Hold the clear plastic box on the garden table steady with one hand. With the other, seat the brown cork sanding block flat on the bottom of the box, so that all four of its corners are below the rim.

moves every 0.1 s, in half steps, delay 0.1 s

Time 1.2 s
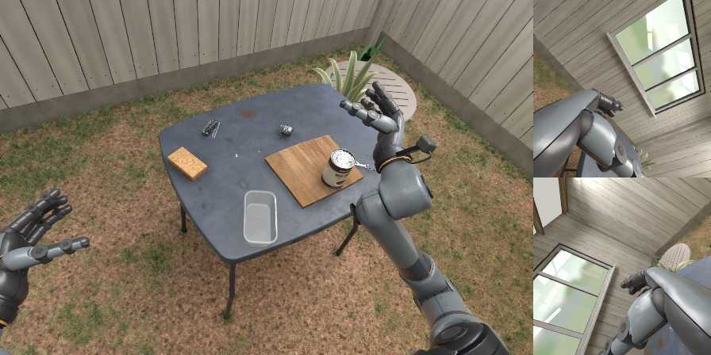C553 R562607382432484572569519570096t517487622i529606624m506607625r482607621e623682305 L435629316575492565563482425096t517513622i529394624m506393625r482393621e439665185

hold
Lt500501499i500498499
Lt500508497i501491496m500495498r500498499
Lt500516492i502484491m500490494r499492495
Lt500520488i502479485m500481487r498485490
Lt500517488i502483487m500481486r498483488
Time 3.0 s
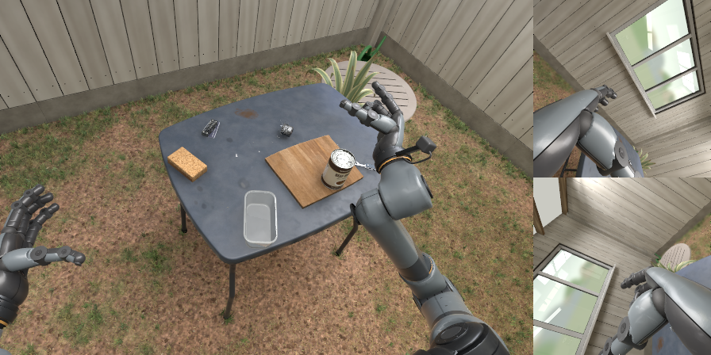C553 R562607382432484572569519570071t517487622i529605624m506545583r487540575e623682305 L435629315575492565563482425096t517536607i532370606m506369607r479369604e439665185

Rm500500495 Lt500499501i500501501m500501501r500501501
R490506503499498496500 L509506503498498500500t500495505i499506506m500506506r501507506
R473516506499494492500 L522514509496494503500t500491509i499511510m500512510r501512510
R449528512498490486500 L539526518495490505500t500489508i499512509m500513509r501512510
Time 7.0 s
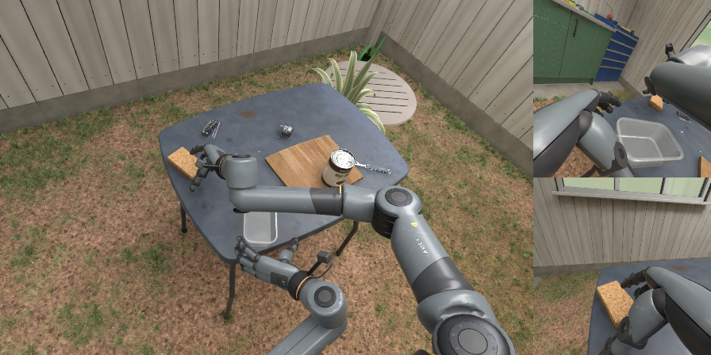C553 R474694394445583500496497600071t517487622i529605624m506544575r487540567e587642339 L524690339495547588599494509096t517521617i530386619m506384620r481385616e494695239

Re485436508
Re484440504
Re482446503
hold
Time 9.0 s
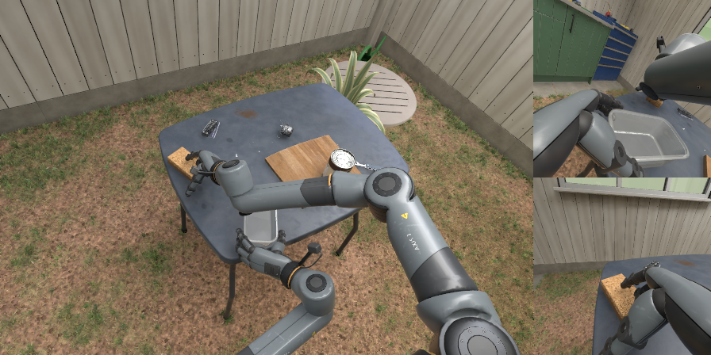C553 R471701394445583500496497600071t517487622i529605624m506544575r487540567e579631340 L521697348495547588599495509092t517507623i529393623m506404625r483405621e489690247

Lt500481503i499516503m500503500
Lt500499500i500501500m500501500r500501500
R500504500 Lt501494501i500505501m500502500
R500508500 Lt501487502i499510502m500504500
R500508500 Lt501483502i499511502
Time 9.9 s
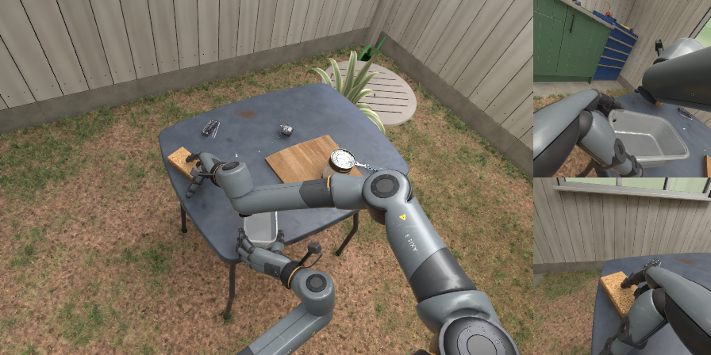C553 R471703394445583500496497600071t517487622i529605623m506544575r487540567e578632339 L521697348495547588599495509082t516502624i528400625m506406625r483408621e489691247

R500500500500500500500
hold
hold
hold
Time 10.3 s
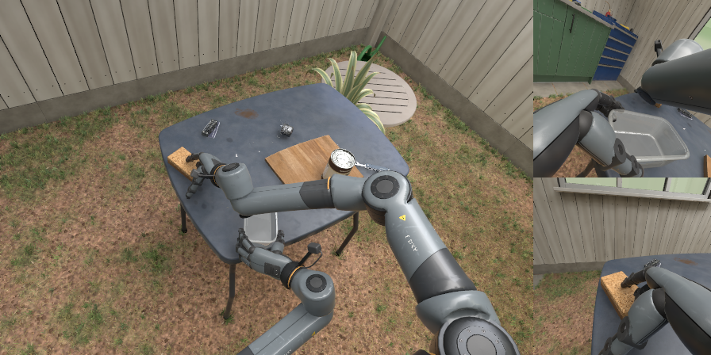C553 R471703394445583500496497600071t517487622i529606623m506544575r487540567e579633339 L521697348495547588599494509082t516502624i528400625m506406625r483408621e489691247

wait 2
R502500498i500499500
R512500486i500497500
R524502474i500496501
R532502469i499495502
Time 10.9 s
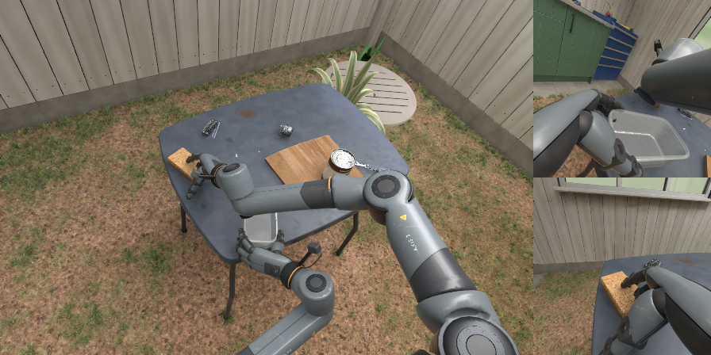C553 R472703392445583500496497600071t517487622i529605623m506544575r487540567e580633340 L521697348495547588599494509082t516502624i528400625m506406625r483408621e489691247

R531502467i499494502
R529502467i499493502e531492503
R526504472i499493502e527492502
R519504479i499493502e518496501
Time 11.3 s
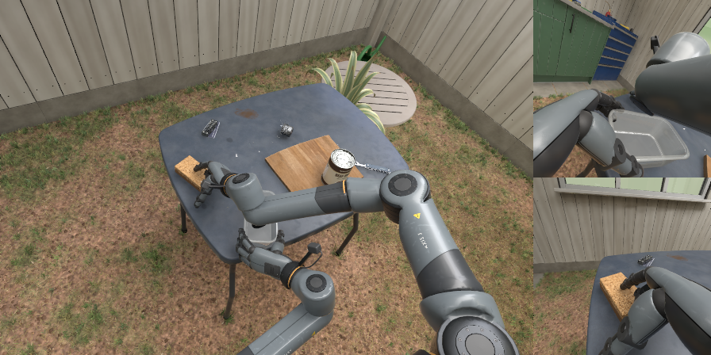C553 R479703386444583501496496600069t517487622i529601625m506544575r487540567e588632340 L521697348495547588599495509082t516502624i528400625m506406625r483408621e489691247

R514506486e512496500
Ri499494501
R504506497
hold
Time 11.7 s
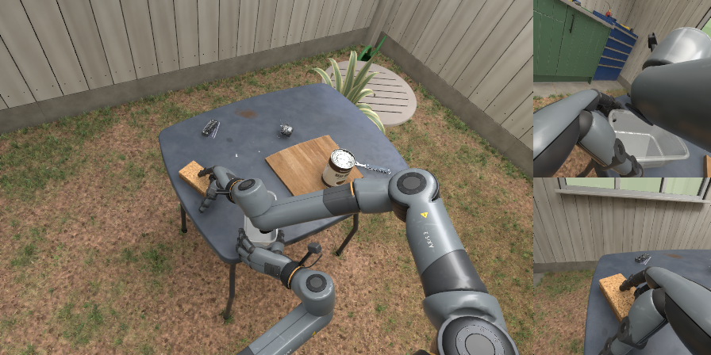C553 R482703382444583501496496600068t517487622i528598626m506544575r487540567e592631341 L521697348495547588599495509082t516502624i528400625m506406625r483408621e489691247

hold
hold
Ri499495501
Lt503485501
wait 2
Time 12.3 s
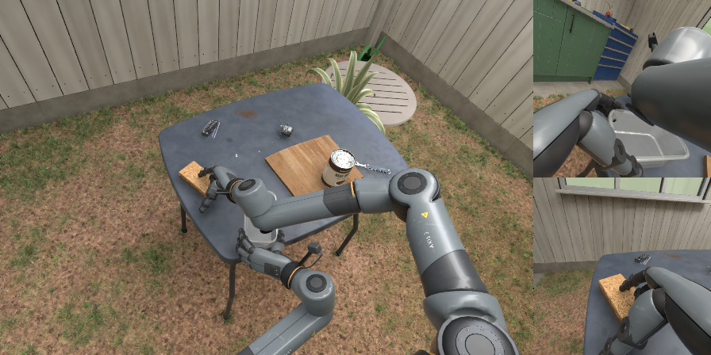C553 R482702382444583501496496600067t517487622i528598626m506544575r487540567e592631341 L521697348495547588599495509082t517502624i528400625m506406625r483408621e489691247

Ri499494501
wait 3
Lt500486502
hold
Ri499494501
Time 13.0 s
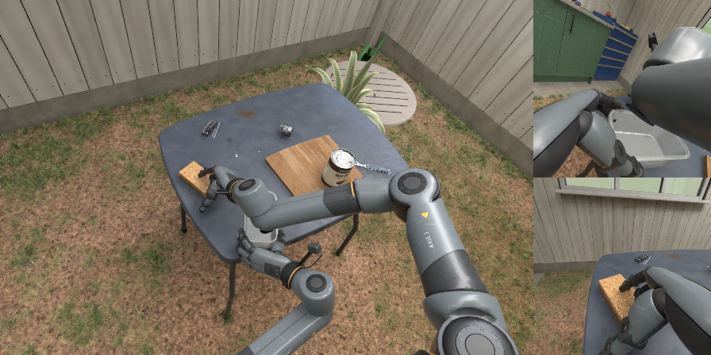C553 R482702383444583501496496600067t517487622i528597626m506544575r487540567e592631341 L521697348495547588599495509082t517502624i528401625m506406625r483408621e489691247

hold
hold
Ri499493501
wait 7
Lt503485502
hold
hold
hold
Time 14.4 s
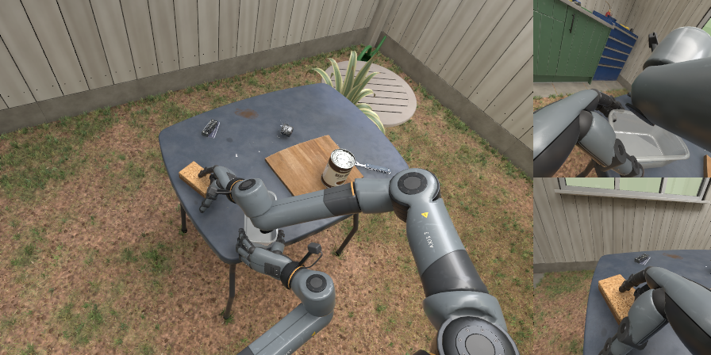C553 R482702383444583501496496600066t517487622i528596626m506544575r487540567e592631341 L521697348495547588599495509082t517502624i528401625m506406625r483408621e489691247

hold
hold
R500494498496508499500t500503501i499495501
R500480500493518497500t500504502i500499500
R497466507491536495500i500503499 Lt500485501
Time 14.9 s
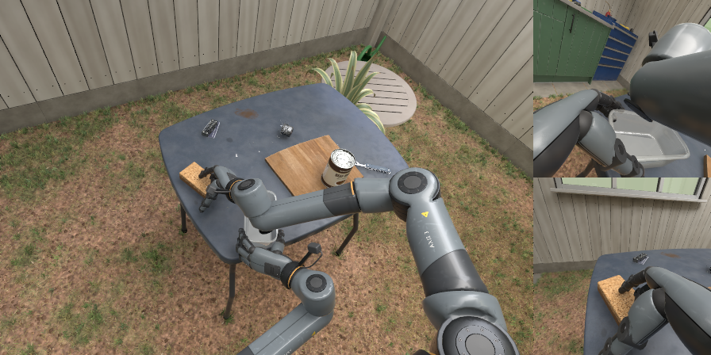C553 R482701382445583502500497600063t517488622i528592626m506544575r487540567e592630341 L521697348495547588599495509082t518502624i528401625m506406625r483408621e489691247

R496460511491554493500t500505501
R494462515491562491500i501504499e433480496
R493470523488562490500t500505501i500496500m500500499r500500499e420484492
R495484531490562489500t500502500i500501500m500501500r500501500e413498485
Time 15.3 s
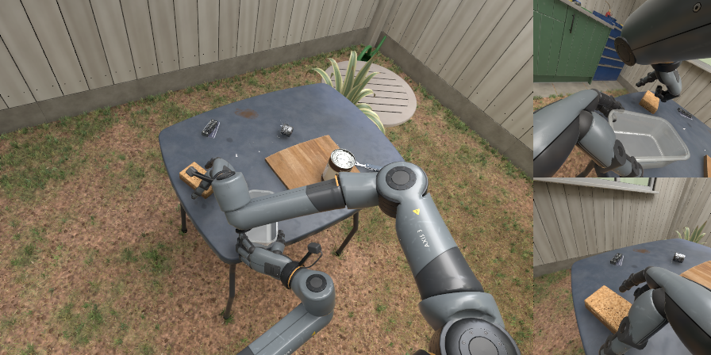C553 R481694386452586517538503592060t517494624i528596625m506544575r487540567e582626340 L521697348495547588599495509082t516502624i528401625m506406625r483408621e489691247

R495498531491558491500m500500501r500501500
R495508519493544493500m500500501r500500501
R499512508495530495500
R500508502497516496500r500499500
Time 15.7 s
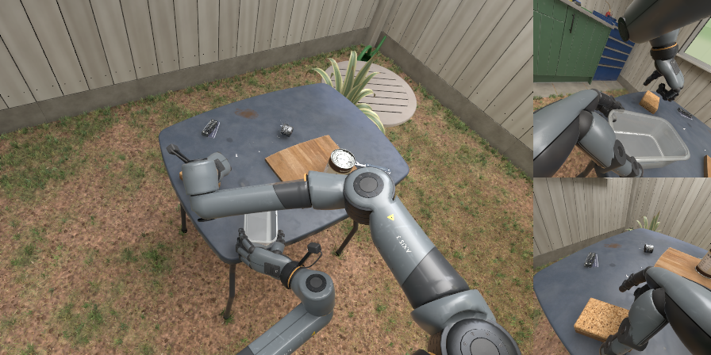C553 R481694391466590526569506572058t517496624i528597625m506544575r487541567e566628337 L521697348495547588599495509082t516502624i528401625m506406625r483408621e489691247

hold
hold
Lt503486502m499504500
Rt500503500i500498500
R498508500502500500500t500505500i500496500
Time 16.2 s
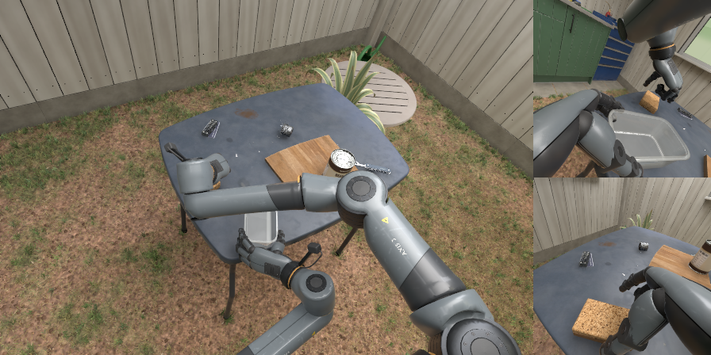C553 R481695392468591527573506568058t517496624i528597625m506544575r487540567e562629335 L521697348495547588599495509082t516502624i528401625m506406625r483408621e489691247

R494516501
R492526503502500500500t500504500i500496500
R490532503t500501500i500499500m500500499
R492530503502500502500t500507500i500494500m500500498r500501498
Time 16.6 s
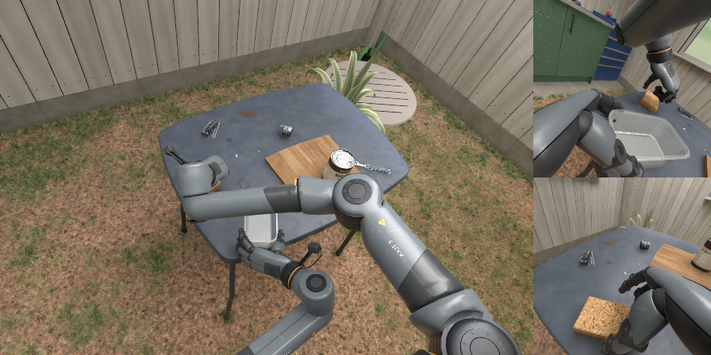C553 R480698392468591528573505568051t517501624i528593625m506544575r487540567e561631334 L521697348495547588599495509082t517502624i528401625m506406625r483408621e489691247

R494522503t499501500i500500499m500500499r500501500
R498512502t500507500i500494500m500500499r500500499
R498506500t500497500i500502500m500500501r500500501
Ri500501500 Lt500485502i500511502
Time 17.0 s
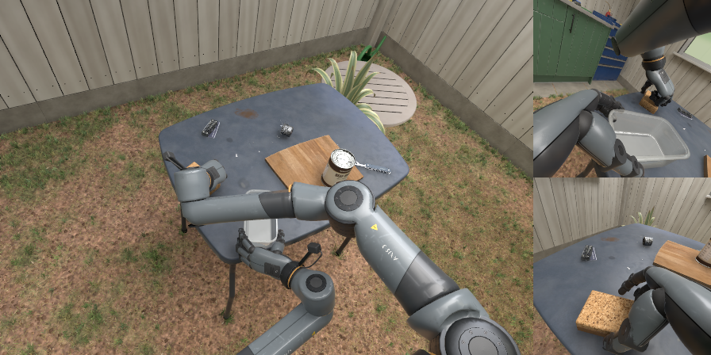C553 R479703393468590528573504568046t517505624i527589625m506544574r487541566e558635333 L521697348495547588599495509082t517502624i528401625m506406625r483408621e489691247

hold
Rt500502500i500498500
Ri500495500
hold
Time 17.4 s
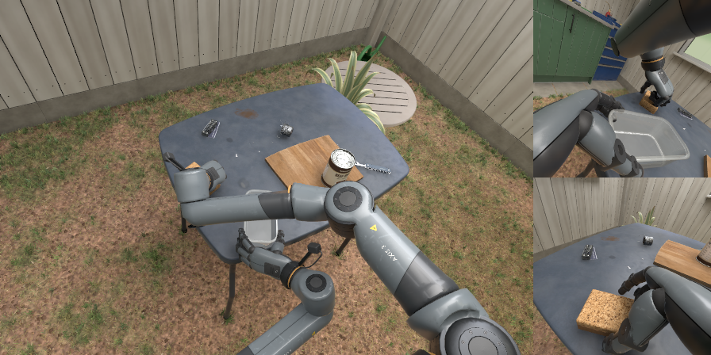C553 R479703393468590528573504569048t517503624i527590625m506544575r487541567e558635333 L521697348495547588599495509082t516502624i528401625m506406625r483408621e489691247

R500500500t500503500i500495500
Rt500503500i500495500
Ri500495500
Rt500503500i500495500
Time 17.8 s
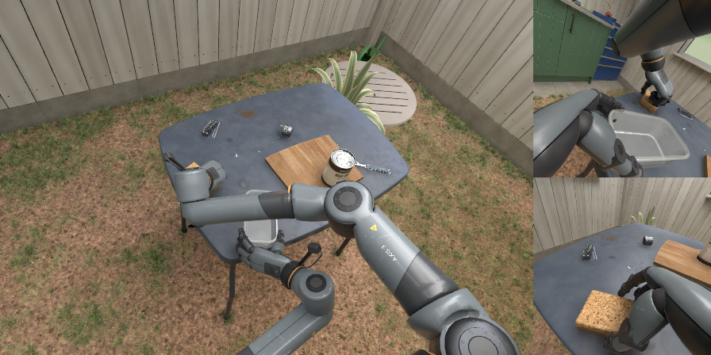C553 R479703393468590528573504569041t517506624i527584625m506544575r487541567e558635333 L521697348495547588599495509082t516502624i528401625m506406625r483408621e489691247

Rt500502500i500497500
Rt500509500i499491499m500500497r500500498
Rt501515499i499485498r500500497
Rt501517499i499484498m500500497 Lt502485502i500512502m499504501
Rt501518499i498483498m500500497r500500497
Ri499482498m500500497r500500497
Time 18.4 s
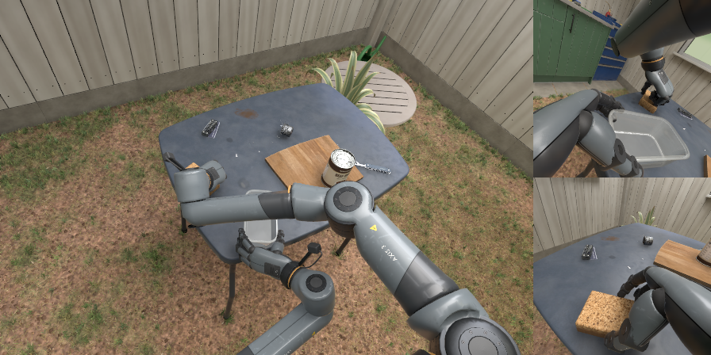C553 R479703393468590528573505569038t516508624i527581625m506544572r487541564e558635333 L521697348495547588599495509082t516502624i528401625m506406625r483408621e489691247

Rm500500497
Rm500500497r500500497
R500498500
R502482500t503518498m500500497r500501497e503482504
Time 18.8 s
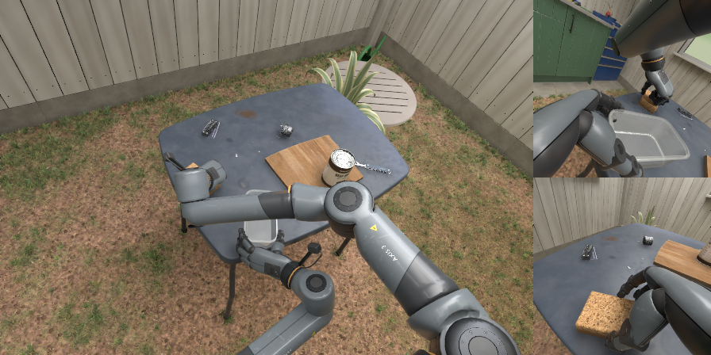C553 R479703393468590528573505568038t516508624i527580625m506544568r487541561e558635333 L521697348495547588599495509083t516502624i528401625m506406625r483408621e489691247

R506462497500496500500
R511446494500478500500m500500497r500501498
R517442491500460498500
R521444491500448500500
